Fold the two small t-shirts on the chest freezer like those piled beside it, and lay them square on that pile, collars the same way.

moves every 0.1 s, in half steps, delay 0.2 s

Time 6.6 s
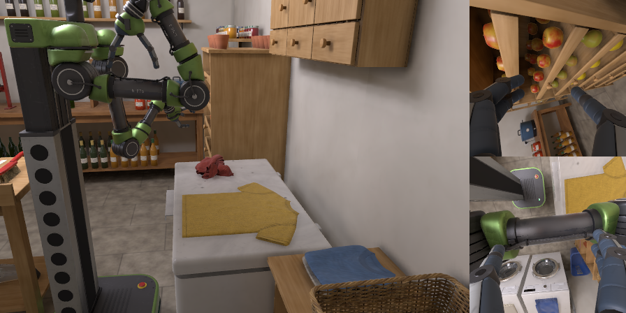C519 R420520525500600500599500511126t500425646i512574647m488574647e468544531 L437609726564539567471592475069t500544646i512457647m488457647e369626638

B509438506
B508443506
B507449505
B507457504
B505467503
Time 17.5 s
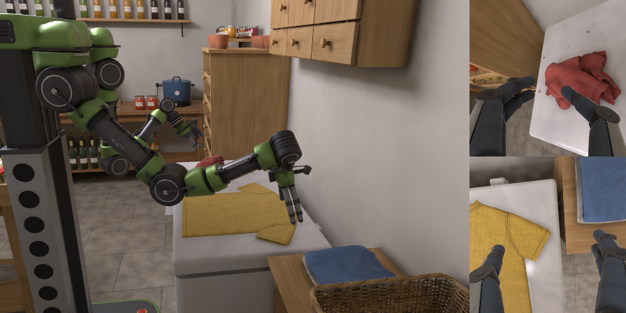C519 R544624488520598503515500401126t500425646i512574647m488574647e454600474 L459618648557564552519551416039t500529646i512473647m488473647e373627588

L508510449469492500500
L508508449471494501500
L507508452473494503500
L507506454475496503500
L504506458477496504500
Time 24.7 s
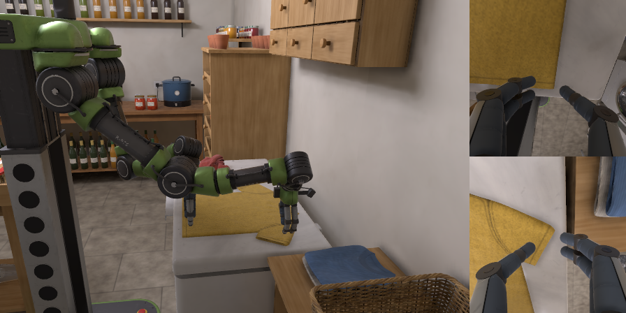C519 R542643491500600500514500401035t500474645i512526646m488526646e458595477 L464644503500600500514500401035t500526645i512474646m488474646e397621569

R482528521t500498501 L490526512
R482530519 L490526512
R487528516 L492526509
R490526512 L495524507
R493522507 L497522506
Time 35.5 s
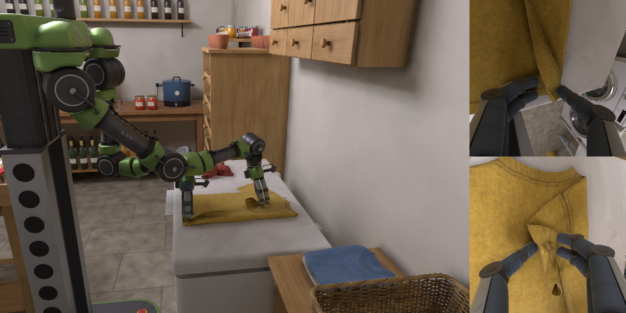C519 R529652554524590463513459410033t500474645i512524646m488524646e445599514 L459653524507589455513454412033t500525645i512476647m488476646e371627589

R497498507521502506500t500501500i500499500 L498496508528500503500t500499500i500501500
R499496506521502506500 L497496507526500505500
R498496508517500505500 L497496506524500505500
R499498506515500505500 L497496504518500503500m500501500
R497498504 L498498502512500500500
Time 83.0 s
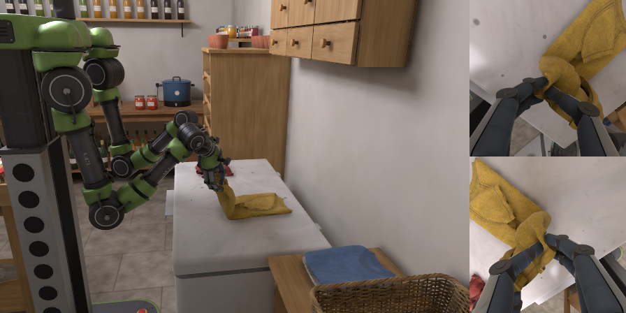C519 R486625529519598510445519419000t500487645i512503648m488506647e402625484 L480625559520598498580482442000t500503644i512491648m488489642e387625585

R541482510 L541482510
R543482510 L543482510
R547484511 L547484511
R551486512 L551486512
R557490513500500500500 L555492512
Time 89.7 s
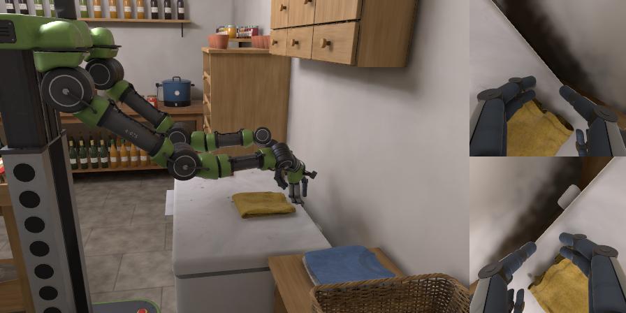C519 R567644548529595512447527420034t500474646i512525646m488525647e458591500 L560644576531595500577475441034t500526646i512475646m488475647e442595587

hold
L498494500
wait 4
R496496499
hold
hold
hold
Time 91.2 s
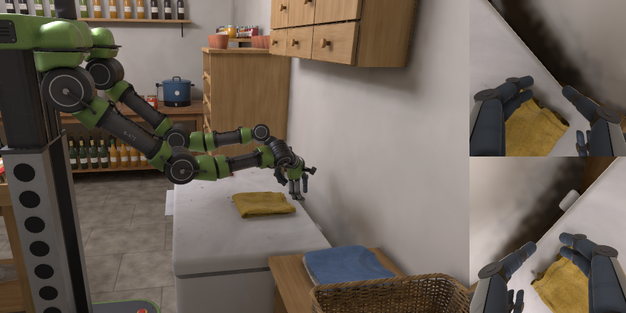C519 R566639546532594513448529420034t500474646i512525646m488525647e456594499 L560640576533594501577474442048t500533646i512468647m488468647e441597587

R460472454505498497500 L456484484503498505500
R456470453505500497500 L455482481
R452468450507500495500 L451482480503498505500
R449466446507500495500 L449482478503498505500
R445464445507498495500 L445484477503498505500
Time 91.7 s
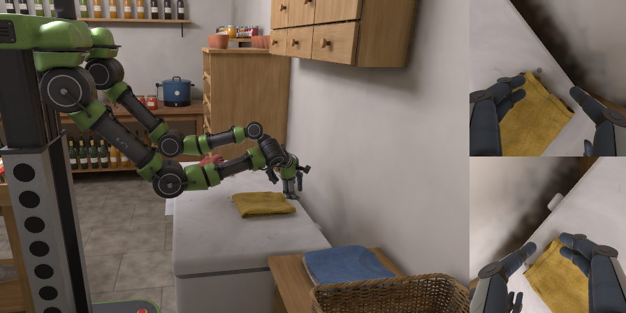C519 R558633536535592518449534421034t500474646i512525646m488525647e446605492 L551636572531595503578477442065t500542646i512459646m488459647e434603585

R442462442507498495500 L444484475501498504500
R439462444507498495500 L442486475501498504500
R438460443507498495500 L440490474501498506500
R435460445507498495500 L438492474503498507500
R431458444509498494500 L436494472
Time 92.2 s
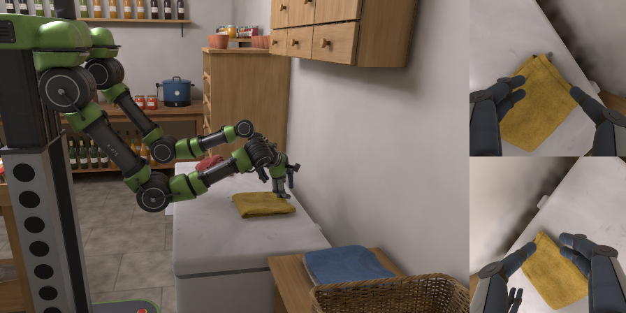C519 R548626525538590522451540422034t500474646i512525646m488525647e438612487 L541634567528596505579479443065t500542646i512459646m488459647e429608583

R429458444514500492500 L434496471502498502500
R427458445516498489500 L434498471
R427458445516498489500 L434500471500498502500
R427458447516498489500 L436500473500498502500
R426460449516500489500 L436500472500498500500
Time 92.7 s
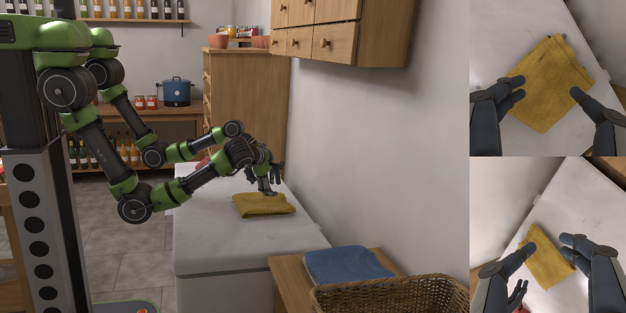C519 R533617513544584531455551426034t500474646i512525646m488525647e424619480 L526633561526596506581482444065t500542646i512459646m488459647e418614580

R426460451514500489500 L438502472500498500500
R425462453514498489500 L438502472500498500500
R427462456514498489500 L440504474
R430464460514498489500 L442504475500498500500
R432464463514498490500 L444506475
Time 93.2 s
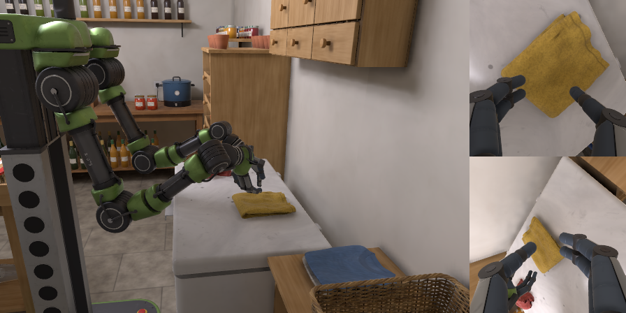C519 R518609502550576541461562432034t500474646i512525646m488525647e411624476 L514634555526596506581482445065t500542646i512459646m488459647e409619579

R433466465514498490500 L448506476
R437468468512498492500 L451506478498498500500
R441470470512500492500 L453508479
R444472473512500492500 L457506480
R448476476510500492500 L459508482
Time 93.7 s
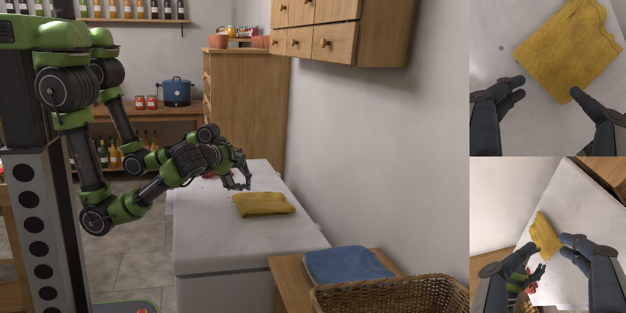C519 R505602495555569548466571438034t500474646i512525646m488525647e400626475 L504635550526596506582482446065t500542646i512459646m488459647e400622579

R453478479509498494500 L463508483
R459480482507498495500 L468508488
R472486488 L479504492
R485492495502500498500
L494500499
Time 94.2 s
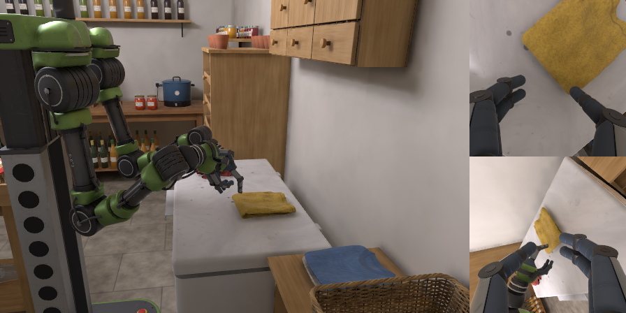C519 R496598491557563552469576442034t500474646i512525646m488525647e394626476 L497637547526596506582481446065t500542646i512459646m488459647e395623580

hold
hold
L498498502500498500500
hold
hold
L498498502500500500500 B500499500
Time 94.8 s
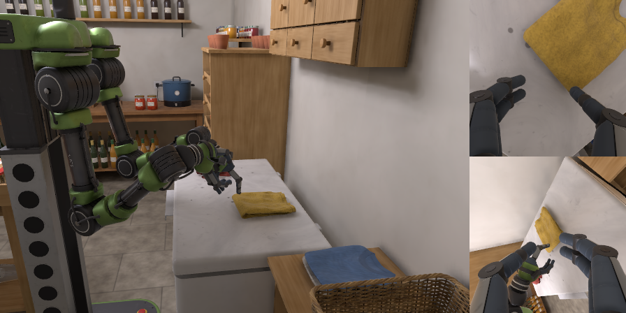C519 R496597490557563553469576443034t500474646i512525646m488525647e393626477 L496637546526596506582482447065t500542646i512459646m488459647e394624580

L497500504
L497500506 B500498500
L497500507 B500497500
L496498509 B500496500
L496498509 B500496500
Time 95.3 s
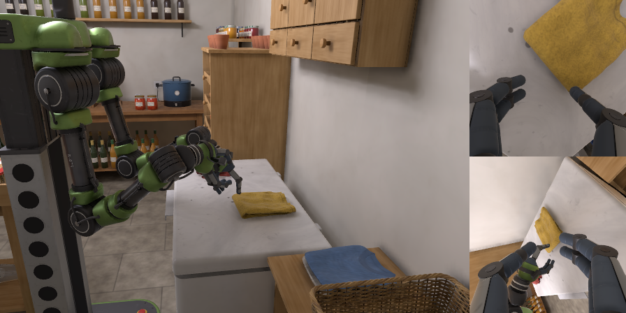C519 R496597490557563553469576443034t500474646i512525646m488525647e393626476 L496637546525597506583482447065t500542646i512459646m488459647e394624579

L496498511 B500496500
L495498513 B500495500
L495498515 B500494500
L495498515 B500494500
L497500516 B501494500
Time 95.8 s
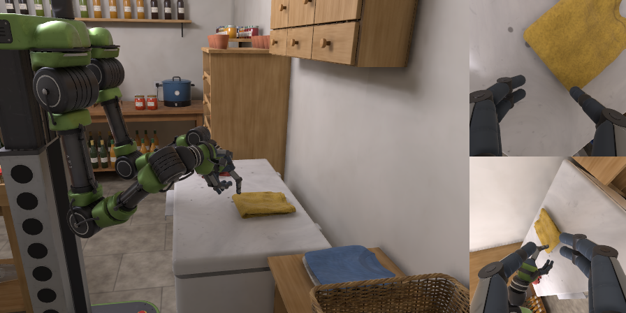C519 R496597487557563553469576443034t500474646i512525646m488525647e393626474 L496637546526596506582482446065t500542646i512459646m488459647e394624578

L496500520 B501493500
L496500522 B500492500
L494498521 B500492500
L492498521 B500491500
L494498523 B500491500
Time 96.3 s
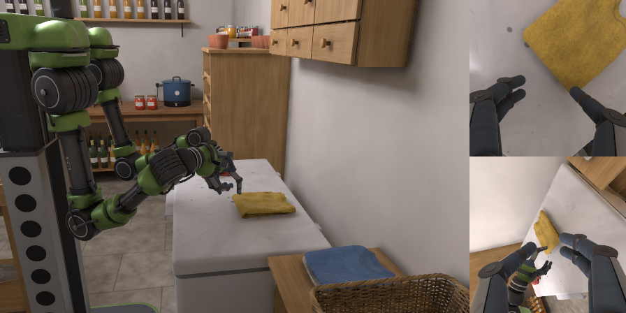C519 R497597484557563553469576443034t500474646i512525646m488525647e394626470 L496637546525597506582482446065t500542646i512459646m488459647e394624575

L495500526 B500490500
L495498528 B501490500
L492498529 B501489500
L492498529 B500489500
L492500531 B500488500
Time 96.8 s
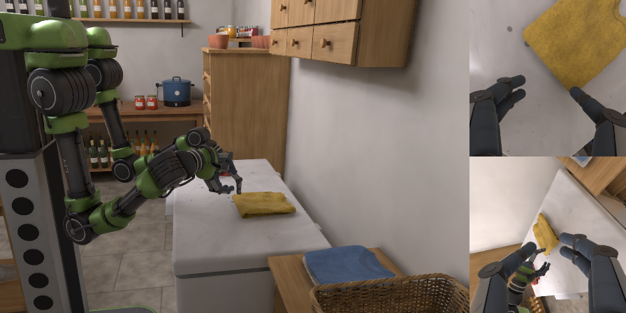C519 R498597478557563553469576443034t500474646i512525646m488525647e395626464 L496637546525597506582482447065t500542646i512459646m488459647e393625571

L492498531 B500488500
L492500531 B501487500
L494498533 B501487500
L493500535 B501487500
L493498535 B500487500
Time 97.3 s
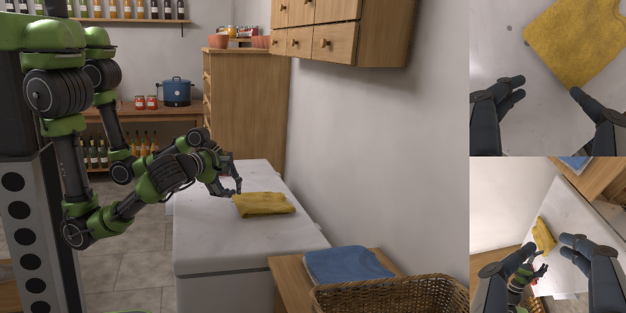C519 R499597471557563553469576443034t500474646i512525646m488525647e397626457 L496637545526596506582482447065t500542646i512459646m488459647e392625566

L491498537 B500486500
L489498539 B500485500
L491500539 B501485500
L492500539 B501485500
L492500539 B500485500
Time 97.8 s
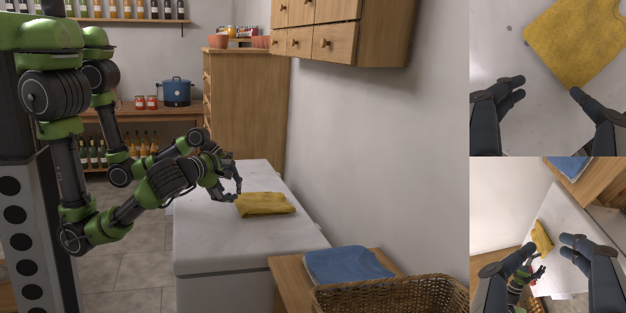C519 R500597465557563553469576443034t500474646i512525646m488525647e397626451 L496637545526596506582482446065t500542646i512459646m488459647e391625561

L492498541 B500484500
L488498541 B501484500
L490498541 B501484500
L490500541 B500484499
L491500545 B500483499
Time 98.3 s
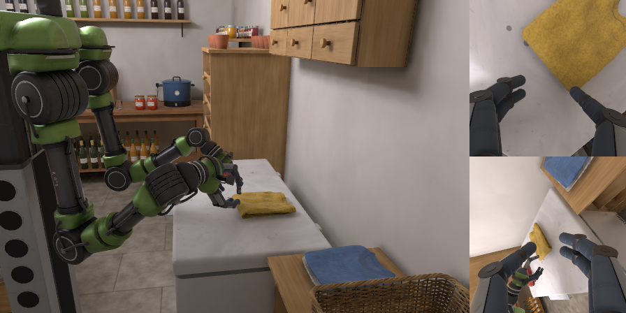C519 R502597455557563553469576443034t500474646i512525646m488525647e399626441 L496637545526596506582481447065t500542646i512459646m488459647e391626553

L489498545 B501483500
L491498545 B501483501
L491498545 B500483500
L491498545 B500482500
L489498545 B501482500
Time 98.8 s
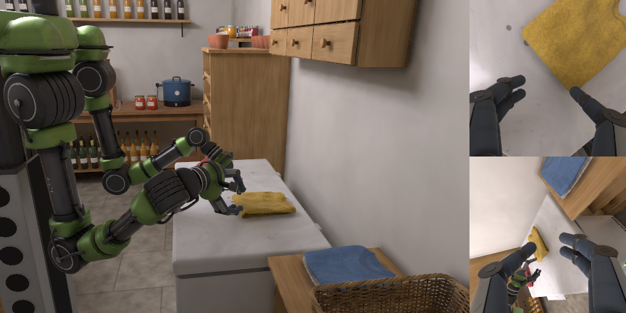C519 R503597446557563553469576443034t500474646i512525646m488525647e401626432 L497637545526596506582482446065t500542646i512459646m488459647e391626545

L489498545 B501483500
L491500545 B501483500
L489500547 B500482500
L489500547 B500482500
L489498545 B500482500
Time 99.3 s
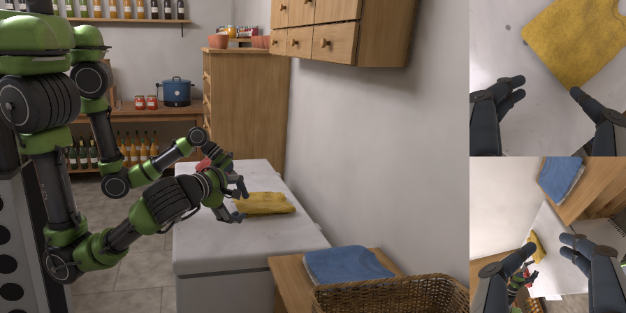C519 R505597437557563553469576443034t500474646i512525646m488525647e402626423 L497637545526596506582481447065t500542646i512459646m488459647e392626536

L489498545 B501482500
L491498545 B501482500
L491500545 B501483500
L491500545 B500483500
L489498547 B500483500
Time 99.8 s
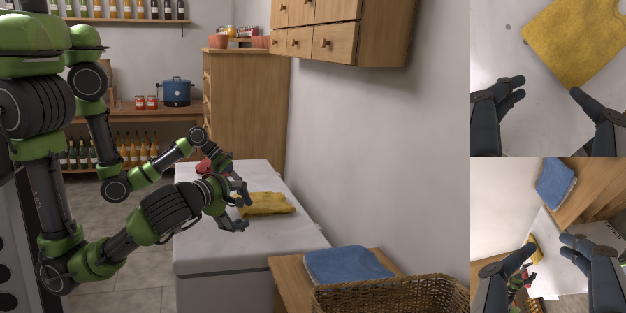C519 R506597428557563553469576443034t500474646i512525646m488525647e404626415 L496637545526596506582481446065t500542646i512459646m488459647e394626530

L489498547 B501482500
L489498545 B501482499
L492500543 B500483499
L492500543 B500483500
R496498501 L489498545 B501483501
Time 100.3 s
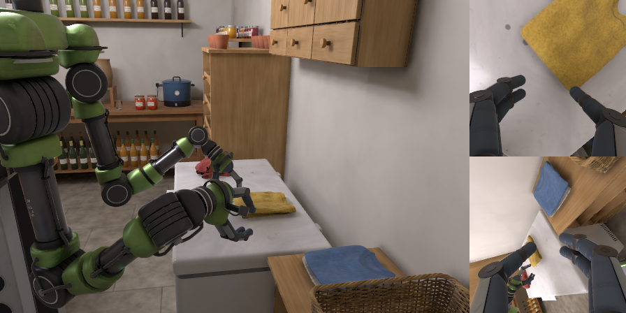C519 R508597418558563553469576443034t500474646i512525646m488525647e405626406 L497637544526596506582481446065t500542646i512459646m488459647e397626522

L489498545 B501483500
L492498543 B500484500
L490498541 B500484500
L490498541 B501484500
L490500541 B501484500
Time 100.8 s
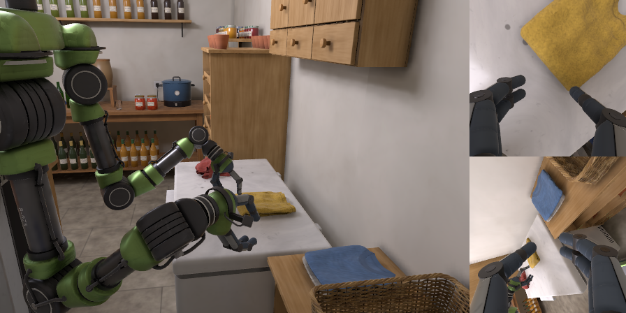C519 R510597410557563553469576443034t500474646i512525646m488525647e407626397 L497637545526596506582481447065t500542646i512459646m488459647e399625515

L492500539 B500485500
L491500539 B500485500
L491498539 B501485500
L491498539 B501485500
L493498537 B500486500
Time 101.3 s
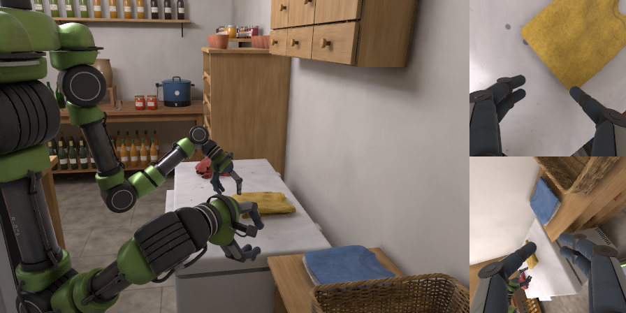C519 R511597401557563553469576443034t500474646i512525646m488525647e408626388 L496637545526596506582481446065t500542646i512459646m488459647e402625509

L491498535 B500487500
L491498535 B500487500
L492500533 B501487500
L494500533 B501487500
L494498531 B500488500
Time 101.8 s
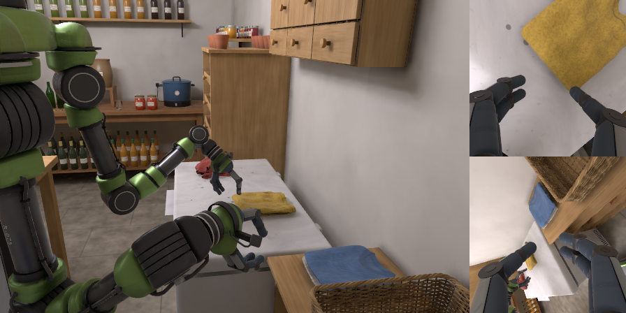C519 R512597393558563553469576443034t500474646i512525646m488525647e410626380 L496637545526596506582481447065t500542646i512459646m488459647e406624504

L492498529 B500488500
L490498529 B500489500
L493498527 B501489500
L495498528 B500490500
L495500526 B500490500
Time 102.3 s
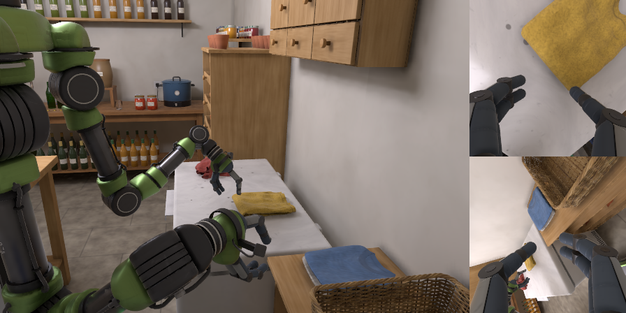C519 R513597387558563553469576443034t500474646i512525646m488525647e411626373 L496637545526596506582481446065t500542646i512459646m488459647e408624500

L494500523 B500491500
L492498523 B501491500
L494498521 B501492500
L496498520 B500492500
L497498518 B500493500
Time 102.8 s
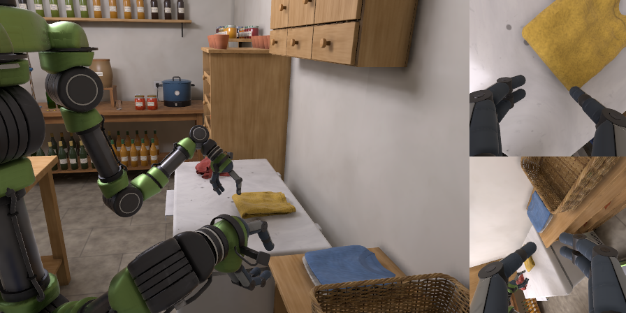C519 R514597382558563553469576443034t500474646i512525646m488525647e412626368 L496637545526596506582481447065t500542646i512459646m488459647e410623498

L495498517 B500493500
L493498517 B500494500
L495500515 B500495500
L495498513 B500495500
L498500512 B500495500
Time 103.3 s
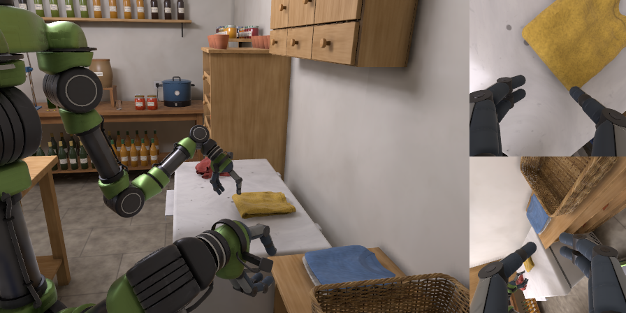C519 R515597379557563553469576443034t500474646i512525646m488525647e412626365 L496637545526596506582481447065t500542646i512459646m488459647e411622496

L496498509 B500496500
L497498507 B501497500
L497498507
B500498500
hold
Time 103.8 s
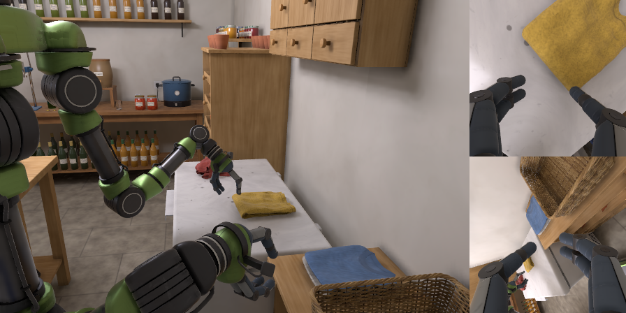C519 R515597377557563553469576443034t500474646i512525646m488525647e413626363 L496637545526596506582482447065t500542646i512459646m488459647e413622495

L498498502
hold
hold
hold
hold
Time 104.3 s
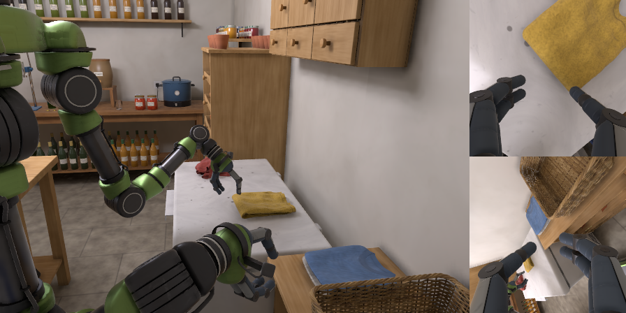C519 R515597377558563553469576443034t500474646i512525646m488525647e413626363 L496637546526596506582482447065t500542646i512459646m488459647e413622495

hold
L500500500498494500500
L502500502498488502500
L505504505495480503500
L507504507495476503500
L507506507493472503500
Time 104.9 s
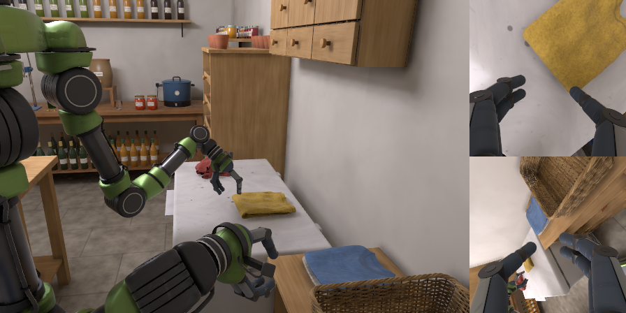C519 R515597377558563553469576443034t500474646i512525646m488525647e413626363 L497637546525597506585481450065t500542646i512459646m488459647e413622495

L509508508493470503500
L509510508491466502500
L509512508491464502500
L509514508491462504500
L511516506491460504500
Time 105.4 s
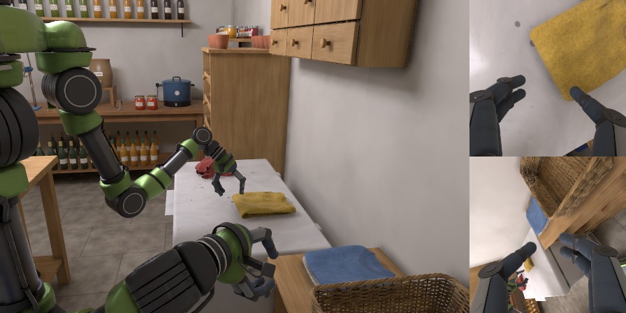C519 R515597377557563553469576443034t500474646i512525646m488525647e413626363 L499639548521598506594482470065t500542646i512459646m488459647e413622494

L511516506491460504500
L511518504491460504500
L509518504491464504500
L510518502493466505500
L508518502495472505500
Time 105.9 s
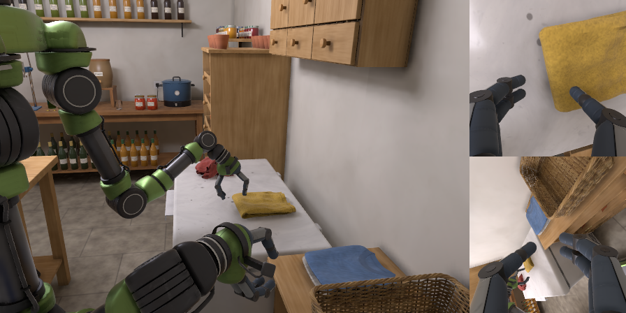C519 R515597377557563553469576443034t500474646i512525646m488525647e413626363 L501642549517598504598483495065t500542646i512459646m488459647e414622494

L508520500497478507500
L506520499497482507500
L506520499497486506500
L506516499497488506500
L504514499497490504500
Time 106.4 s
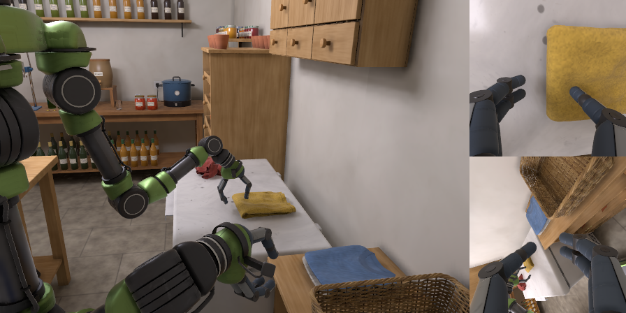C519 R515597377557563553469576443034t500474646i512525646m488525647e413626363 L503647550511599503598489517065t500542646i512459646m488459647e416621493

L502508500499492504500
hold
hold
hold
hold
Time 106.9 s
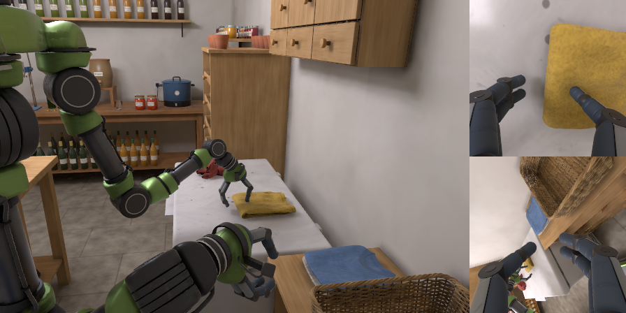C519 R515597377557563553469576443034t500474646i512525646m488525647e413626363 L504650550508600502597492522065t500542646i512459646m488459647e417621494

L506512501500500498500t500495500i500505500m500505500
L512526502501500496500
L512532502501500494500t500495500i500505500
L510530502t500495500i500505500m500505500
L508520502501500496500t500495500i500505500m500505500
L506510501501500496500t500495500i500505500m500505500
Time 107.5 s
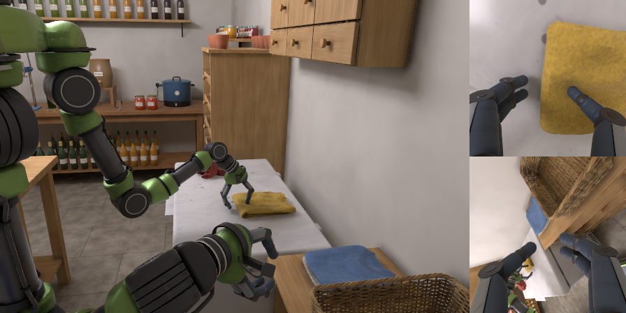C519 R515597377557563553469576443034t500474646i512525646m488525647e413626363 L506654550510599502597490523056t500537646i512464646m488464647e417621493

L506506501501500496500t500495500i500505500m500505500
L508506502501500494500t500495500i500505500m500505500
L508506502501500494500t500495500i500505500m500505500
L508506502501500494500t500495500i500505500m500505500
L506506501502500492500t500495500i500505500
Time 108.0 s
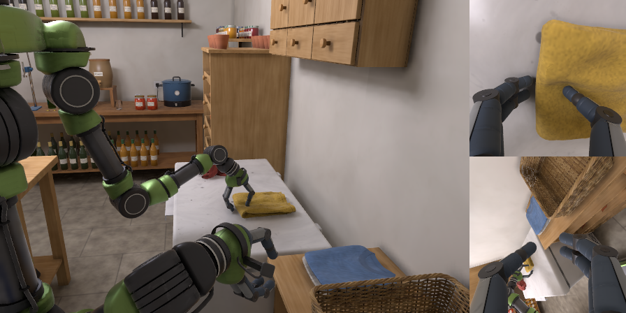C519 R515597376558563553469576443034t500474646i512525646m488525647e413626363 L507655550512599503597488522045t500531646i512470647m488467646e417621493

L506506501502500492500t500495500i500505500m500504500
L506506501502500490500t500495500i500505500m500504501
L506506501504500491500t500495500i500505500m500504501
L504506501504500489500t500495500i500505500m500504501
L506506501505500487500t500495500i500505500m500504501
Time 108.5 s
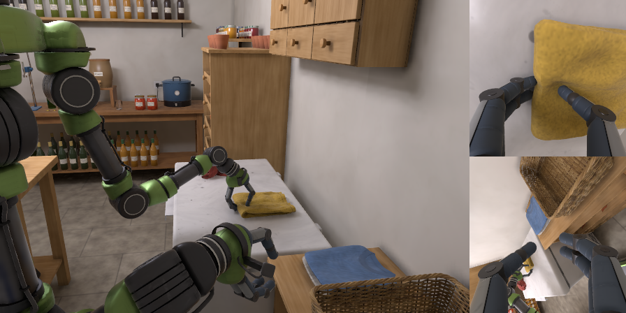C519 R515597376558563553469576443034t500474646i512525646m488525647e413626363 L509655551517599504596483522032t500523646i512477647m488471646e416621493

L506506501503500484500t500495500i500505500m500504501
L506508501503500482500t500495500i500505500m500504501
L502508500503500484500t500495500i500505500m500504501
L500506500t500495500i500505500m500503501
Lt500494500i500506500m500503501
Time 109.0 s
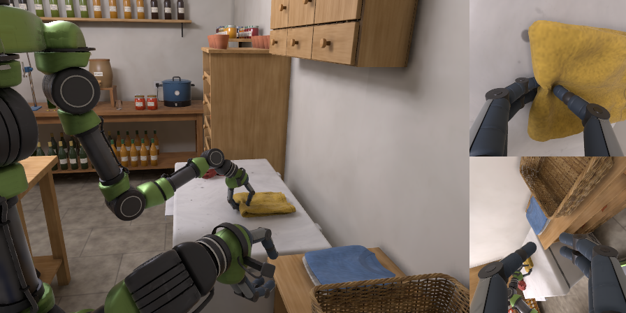C519 R515597376558563553469576443034t500474646i512525646m488525647e413626363 L511655551527596506594473522017t500516646i512484647m488479646e413623491

Lt500494500i500506500m500503501
Lt500493500i500506500m500503501
Lt500497499i500507499m500504500
Li500508499m500504500
Li500508498m500505500
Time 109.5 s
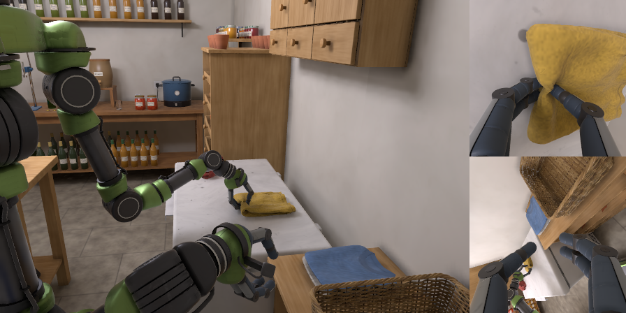C519 R515597376557563553469576443034t500474646i512525646m488525647e413626363 L511655551530595507593469521008t500511647i512489648m488484646e412623490

Li500508499
Lt500497499i500508499m500505500
Li500503499m500505500
Lm500506500
Lm500506500
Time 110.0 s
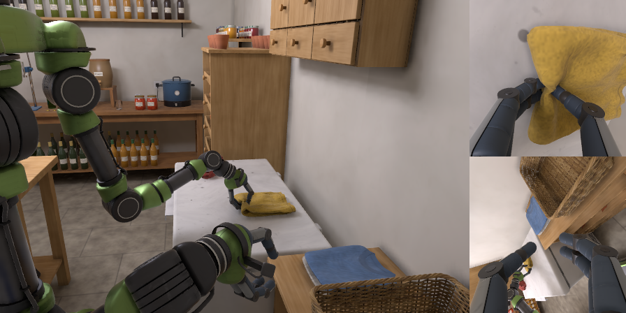C519 R515597376558563553469576443034t500474646i512525646m488525647e413626363 L511655551530595507593469521006t500513647i512493648m488487647e412623490

Lm500507499
L498502498500500500500m500508499
L498494498501500496500i500504499m500503499
L500486498501500494500t500488495i500510496m500509496
L500476500502500490500t500477488i500518491m500517491
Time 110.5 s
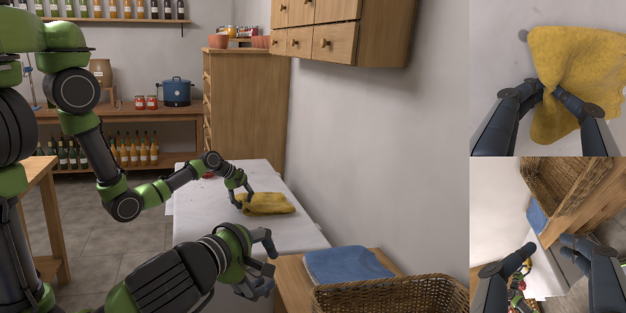C519 R515597377557563553469576443034t500474646i512525646m488525647e413626363 L511655551531595507593469521004t500513647i512493648m488492648e412623490

L500470500502500488500t500469481i500524486m500524486
L500466500503500486500t500471483m500523487
L502462500505500487500t500473484
L504460501505500487500i500522488
L506458501502500488500
